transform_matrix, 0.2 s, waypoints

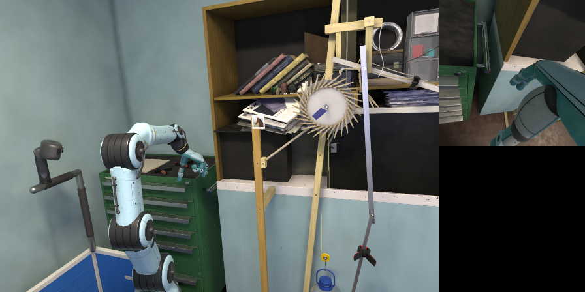R 179 463 1039, -18 2 -98, 51 85 -8, 108, tips 18 -8 148, 28 119 149, 8 118 149, -12 48 79, -26 46 71. Camera 904 -791 1512, -40 89 -23, 92 39 -8
matrix: -0.838 0.514 -0.183 0.179 0.520 0.854 0.019 0.463 0.166 -0.079 -0.983 1.039; gripper: 0.108; thumb: 0.018 -0.008 0.148; index: 0.028 0.119 0.149; middle: 0.008 0.118 0.149; ring: -0.012 0.048 0.079; little: -0.026 0.046 0.071

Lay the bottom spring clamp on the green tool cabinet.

matrix: -0.791 0.587 -0.174 0.230 0.594 0.805 0.017 0.413 0.150 -0.090 -0.985 1.031; gripper: 0.109; thumb: 0.019 -0.007 0.148; index: 0.028 0.118 0.149; middle: 0.008 0.119 0.149; little: -0.025 0.046 0.071
